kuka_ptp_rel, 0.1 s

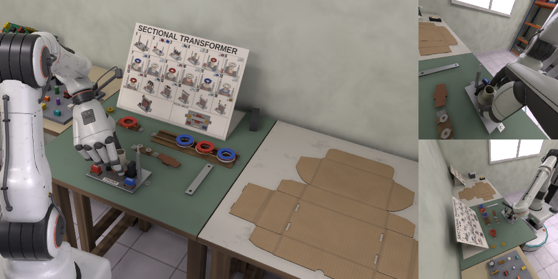R joints -20 13 111 -59 112 147, 447 5 44, 17 -31 -94, -87 -50 1, 32, tips 22 32 177, 21 109 178, 9 63 94, -14 59 84, -30 58 76. Torso joints 357. Base. Camera -479 -549 899, 77 24 -58, 33 -94 5

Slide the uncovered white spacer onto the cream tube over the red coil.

GRIP(36.1)
SET_thumb({thumb_x 0.0, thumb_y -2.5, thumb_z 0.0})
SET_middle({middle_x 0.1, middle_y 0.0, middle_z 1.7})
SET_ring({ring_x -0.3, ring_y 0.1, ring_z 1.0})
